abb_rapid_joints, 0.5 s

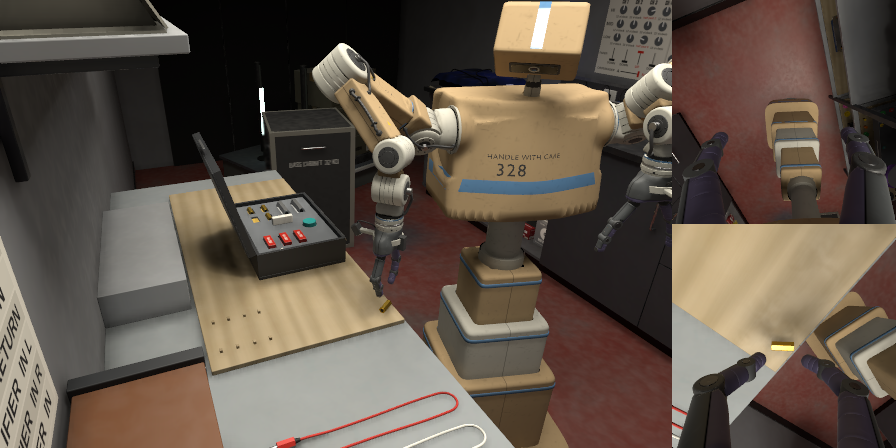R joints -28 133 4 133 -43 8 8, 264 -407 78, -1 0 -100, -78 62 1, 40, tips 0 -29 146, 0 28 146. L joints 133 -7 -119 76 -67 48 -99, 405 59 228, 0 0 -100, 0 -100 0, 126, tips 0 75 146, 0 -74 147. Torso joints 510. Base. Camera 1158 -624 686, -89 10 -45, 12 99 -1
T_ROB_R: MoveAbsJ [-27.7,133.1,4.2,133.3,-43.4,8.2,8.3], vmax, fine, tool0;
T_ROB_R: g_MoveTo 40.3;
T_ROB_R: Set_thumb [0.0,-29.0,146.0];
T_ROB_R: Set_index [0.0,28.0,146.4];
T_ROB_L: MoveAbsJ [132.6,-6.5,-118.9,76.1,-67.5,47.7,-98.5], vmax, fine, tool0;
T_ROB_L: g_MoveTo 126.1;
T_ROB_L: Set_thumb [0.0,74.6,146.0];
T_ROB_L: Set_index [0.0,-74.0,146.6];
Set_torso [509.5];
Set_base [0.0,0.0,0.0];

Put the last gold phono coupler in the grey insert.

T_ROB_R: MoveAbsJ [-28.3,132.7,4.9,133.8,-43.4,6.8,9.1], vmax, fine, tool0;
T_ROB_R: Set_thumb [0.0,-28.2,146.0];
T_ROB_R: Set_index [0.0,28.1,146.4];
T_ROB_L: MoveAbsJ [132.3,-6.4,-118.9,76.2,-67.4,47.6,-98.5], vmax, fine, tool0;
Set_torso [510.9];
